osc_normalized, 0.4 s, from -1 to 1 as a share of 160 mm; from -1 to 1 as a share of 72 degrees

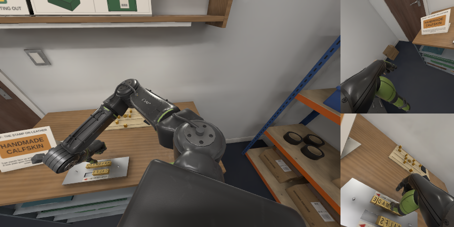R 476 -209 71, 2 -1 -100, 42 -91 2, 21, tips 15 22 125, 15 72 125, 6 43 72, -10 40 64, -21 39 57. L 350 352 384, 0 0 -100, -100 0 0, 96, tips 15 12 123, 21 -106 124, 4 -106 125, -13 -107 122, -28 -104 102. Base. Head -70 42. Camera 51 -77 598, 25 -70 -67, -94 -34 0

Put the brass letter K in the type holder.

[0.245, -0.565, 0.001, 0.025, -0.033, -0.041, 0.57, 0.000, 0.000, 0.000, 0.000, 0.000, 0.000, 0.000, 0.000, 0.000, 0.001, 0.000, 0.011, -0.002, 0.004, 0.006, 0.000, 0.000, 0.000, 0.000, 0.000, 0.000, -1.00, 0.000, 0.000, 0.000, 0.000, 0.000, 0.000, 0.000, 0.000, 0.000, 0.000, 0.000, 0.000, 0.000, 0.000, 0.000, 0.000, 0.000, 0.000, 0.000, 0.000]
